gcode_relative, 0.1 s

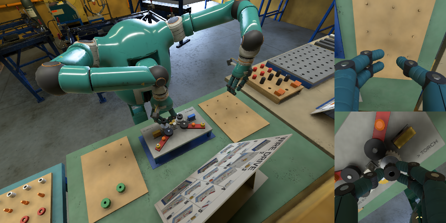R 402 -43 121, -1 0 -100, -65 -76 1, 17, tips 0 -17 144, 12 17 146, -12 17 146. L 435 332 152, 0 1 -100, -5 100 1, 19, tips 0 19 145, 12 -18 147, -12 -18 147. Base. Camera 809 -193 650, -62 26 -74, 46 89 -7

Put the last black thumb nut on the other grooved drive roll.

T1 G91 G1 X-0.1 Y0.0 Z-3.0 A0.0 B0.0 C0.0 S2.5
T2 G91 G1 X0.0 Y0.0 Z0.0 A0.0 B0.0 C0.0 S19.2
